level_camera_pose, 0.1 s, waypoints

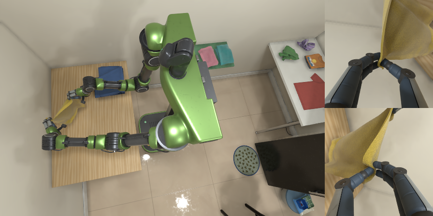R -539 1153 408, -90 38 -20, -37 -93 -8, 0, tips 0 -19 142, 12 -5 144, -12 -3 145. L -631 1137 239, -54 36 76, 21 93 -29, 0, tips 0 9 144, 12 -2 146, -12 -3 146. Base. Camera 1524, 8 95 29, 100 -9 0
R365788352410538480463407492000t500500500i500500500m500500500 L342784310446536576521593471000t500500500i500500500m500500500 B500500500

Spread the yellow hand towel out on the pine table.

R375795346412543480458410491000t500525488i500481488m500481487 L353792303445535576521594472000t500470481i500524485m500524486 B500499500
